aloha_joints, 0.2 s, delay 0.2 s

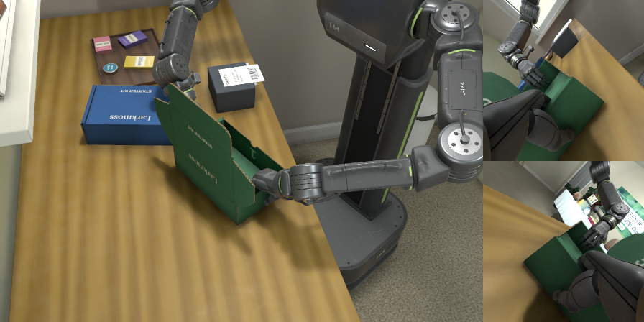R joints 67 44 -82 87 111 -53 -72, 524 -116 26, 13 12 -98, -11 99 10, 4, tips 13 31 104, 17 48 105, 4 47 105, -10 46 102, -24 46 92. L joints 71 44 -88 87 115 -50 -73, 525 114 27, 13 -12 -98, 11 99 -10, 4, tips 13 -30 104, 18 -48 105, 2 -46 106, -11 -45 102, -23 -46 91. Torso joints 709. Base. Camera 1058 618 958, -45 -50 -74, -75 66 1
[1.236, 0.773, -1.533, 1.511, 2.005, -0.877, -1.278, 0.05, 0.013, -0.030, 0.104, 0.018, -0.048, 0.105, 0.002, -0.046, 0.106, -0.011, -0.045, 0.102, -0.023, -0.046, 0.091, 1.168, 0.776, -1.434, 1.517, 1.937, -0.919, -1.250, 0.05, 0.013, 0.031, 0.104, 0.017, 0.048, 0.105, 0.004, 0.047, 0.105, -0.010, 0.046, 0.102, -0.024, 0.046, 0.092, 0.709, 0.000, 0.000, 0.000]

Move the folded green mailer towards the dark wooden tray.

[1.234, 0.773, -1.534, 1.510, 2.006, -0.876, -1.276, 0.12, 0.013, -0.027, 0.104, 0.018, -0.050, 0.105, 0.003, -0.049, 0.106, -0.011, -0.049, 0.102, -0.023, -0.048, 0.092, 1.168, 0.777, -1.434, 1.518, 1.937, -0.917, -1.246, 0.12, 0.012, 0.027, 0.103, 0.017, 0.051, 0.105, 0.004, 0.050, 0.106, -0.011, 0.050, 0.102, -0.024, 0.048, 0.092, 0.708, 0.000, 0.000, 0.000]
